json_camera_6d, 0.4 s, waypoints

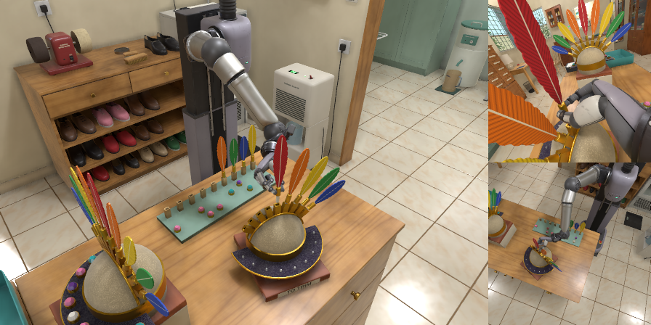R 88 73 924, 44 81 -40, -88 30 -37, 4, tips 13 27 104, 14 49 105, 6 38 53, -8 36 47. Base. Camera 839, -1 -81 -58
{"arm": {"position": [0.088, 0.073, 0.924], "rotation": [0.180, -0.511, -0.841, -0.880, 0.299, -0.370], "gripper": 0.004, "thumb": [0.013, 0.027, 0.104], "index": [0.014, 0.049, 0.105], "middle": [0.006, 0.038, 0.053], "ring": [-0.008, 0.036, 0.047]}, "base": [0.000, 0.000, 0.000]}

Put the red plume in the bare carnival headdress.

{"arm": {"position": [0.088, 0.086, 0.933], "rotation": [0.176, -0.507, -0.844, -0.874, 0.315, -0.371], "gripper": 0.000, "thumb": [0.014, 0.037, 0.101], "index": [0.015, 0.039, 0.102], "middle": [0.006, 0.038, 0.053], "ring": [-0.008, 0.036, 0.047]}, "base": [0.000, 0.000, 0.000]}
